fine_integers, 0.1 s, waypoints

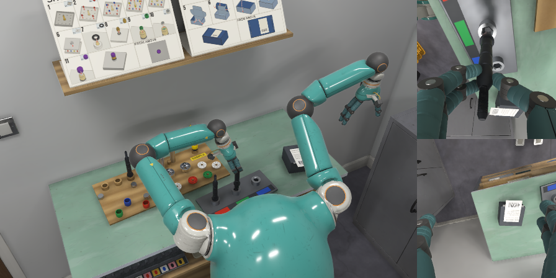R 341 -490 405, 0 0 -100, 0 100 0, 126, tips 0 -75 146, 12 74 147, -12 74 147. L 430 -35 172, -3 -36 -93, 100 -6 -1, 11, tips 0 14 145, 12 -14 146, -12 -14 146. Base. Camera -671 374 1376, 72 -19 -67, -26 -96 -1
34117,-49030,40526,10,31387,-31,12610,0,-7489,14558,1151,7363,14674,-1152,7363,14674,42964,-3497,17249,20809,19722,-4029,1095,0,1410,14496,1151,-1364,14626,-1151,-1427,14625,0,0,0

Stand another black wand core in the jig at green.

34168,-49053,40480,-5,31417,-6,12610,0,-7487,14560,1151,7360,14675,-1152,7360,14675,42893,-3505,15912,20928,19849,-3865,0,0,-130,13835,1152,-189,14146,-1152,-198,14143,-4,-22,-3
